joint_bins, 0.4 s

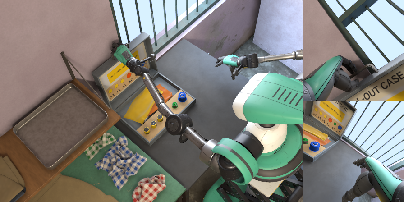R joints 86 90 -88 134 -136 50 -119, 470 -282 165, 17 6 -98, 99 1 17, 96, tips 15 -12 123, 21 105 124, 4 107 125, -13 107 122, -28 104 102. L joints 89 2 -45 28 -10 -17 54, 882 106 366, 79 -5 -61, -60 3 -80, 22, tips 15 -28 124, 24 -65 126, 6 -65 125, -10 -40 66, -21 -39 59. Torso joints 218. Base. Camera -221 751 1751, 45 -33 -83, -70 -71 -10

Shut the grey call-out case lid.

128 128 128 128 128 128 128 255 128 128 128 128 128 128 128 128 128 128 128 128 128 128 128 126 129 128 132 128 126 128 18 128 123 128 128 134 128 128 133 128 128 128 128 128 128 128 128 128 128 128
